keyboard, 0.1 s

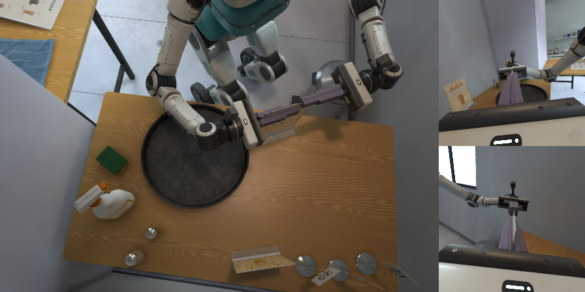R 209 745 307, 94 7 33, 33 0 -94, 3. L 232 710 316, -94 -5 -33, -33 0 94, 0. Camera 978, 0 97 26, 100 0 0

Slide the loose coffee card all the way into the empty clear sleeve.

R> x3 L> z14
